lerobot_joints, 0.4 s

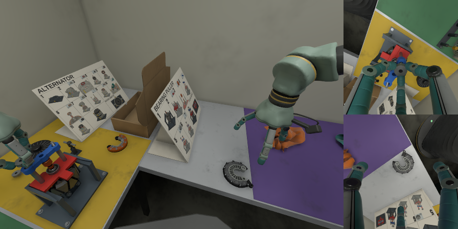R joints -24 134 16 119 -78 70 107, 393 -344 1028, 0 0 -100, 0 100 0, 142, tips 0 -82 147, 71 41 147, -71 41 147. L joints 100 65 -76 118 -128 139 127, 393 338 1063, 0 0 -100, -56 83 0, 22, tips 0 19 146, 17 -9 146, -17 -9 145. Torso joints 343. Base. Camera 110 -13 1390, 78 -12 -62, -15 -99 0
{"right_j1.pos": -24.5, "right_j2.pos": 134.5, "right_j3.pos": 15.6, "right_j4.pos": 119.4, "right_j5.pos": -78.0, "right_j6.pos": 69.7, "right_j7.pos": 107.5, "right_grip.pos": 100, "right_thumb_x.pos": 0.0, "right_thumb_y.pos": -81.8, "right_thumb_z.pos": 146.7, "right_index_x.pos": 70.7, "right_index_y.pos": 40.8, "right_index_z.pos": 146.7, "right_middle_x.pos": -70.7, "right_middle_y.pos": 40.8, "right_middle_z.pos": 146.7, "left_j1.pos": 100.4, "left_j2.pos": 65.1, "left_j3.pos": -76.3, "left_j4.pos": 117.6, "left_j5.pos": -128.2, "left_j6.pos": 138.8, "left_j7.pos": 126.6, "left_grip.pos": 16, "left_thumb_x.pos": 0.0, "left_thumb_y.pos": 19.0, "left_thumb_z.pos": 145.7, "left_index_x.pos": 17.2, "left_index_y.pos": -8.8, "left_index_z.pos": 145.8, "left_middle_x.pos": -16.9, "left_middle_y.pos": -8.9, "left_middle_z.pos": 145.4, "t1.pos": 343.0, "forward.pos": 0.0, "left.pos": 0.0, "turn_left.pos": 0.0}

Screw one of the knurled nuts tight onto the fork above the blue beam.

{"right_j1.pos": -24.5, "right_j2.pos": 134.5, "right_j3.pos": 15.6, "right_j4.pos": 119.3, "right_j5.pos": -78.0, "right_j6.pos": 69.7, "right_j7.pos": 107.4, "right_grip.pos": 100, "right_thumb_x.pos": 0.0, "right_thumb_y.pos": -81.8, "right_thumb_z.pos": 146.7, "right_index_x.pos": 70.7, "right_index_y.pos": 40.8, "right_index_z.pos": 146.8, "right_middle_x.pos": -70.7, "right_middle_y.pos": 40.8, "right_middle_z.pos": 146.8, "left_j1.pos": 98.8, "left_j2.pos": 65.4, "left_j3.pos": -75.9, "left_j4.pos": 118.2, "left_j5.pos": -128.2, "left_j6.pos": 137.4, "left_j7.pos": 127.7, "left_grip.pos": 5, "left_thumb_x.pos": 0.0, "left_thumb_y.pos": 11.8, "left_thumb_z.pos": 142.6, "left_index_x.pos": 8.1, "left_index_y.pos": -3.7, "left_index_z.pos": 141.7, "left_middle_x.pos": -8.5, "left_middle_y.pos": -3.1, "left_middle_z.pos": 141.2, "t1.pos": 343.0, "forward.pos": 0.1, "left.pos": -0.1, "turn_left.pos": 0.0}
